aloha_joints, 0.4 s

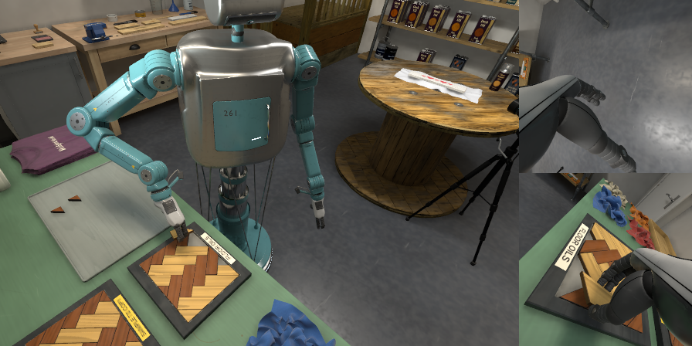R joints -14 59 -28 127 14 -47 41, 307 -267 868, -1 0 -100, 96 29 -1, 32, tips 15 22 125, 23 69 126, 7 69 125. L joints -15 14 0 55 1 -20 -1, 152 391 576, -34 24 -91, -94 -1 34, 96, tips 15 12 123, 21 -106 124, 4 -106 125. Torso joints 414. Base. Camera 945 -236 1680, -70 27 -66, 30 95 7
[-0.264, 0.245, 0.000, 0.960, 0.010, -0.347, -0.009, 1.00, 0.015, 0.012, 0.123, 0.021, -0.106, 0.124, 0.004, -0.106, 0.125, -0.241, 1.027, -0.483, 2.209, 0.241, -0.816, 0.709, 0.33, 0.015, 0.022, 0.125, 0.023, 0.069, 0.126, 0.007, 0.069, 0.125, 0.414, 0.000, 0.000, 0.000]

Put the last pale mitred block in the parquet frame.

[-0.265, 0.244, 0.001, 0.962, 0.008, -0.348, -0.008, 1.00, 0.015, 0.012, 0.123, 0.021, -0.106, 0.124, 0.004, -0.106, 0.125, -0.194, 0.542, -0.496, 2.170, -0.188, -1.269, 0.958, 0.17, 0.017, 0.029, 0.124, 0.023, 0.066, 0.125, 0.006, 0.066, 0.125, 0.414, 0.000, 0.000, 0.000]
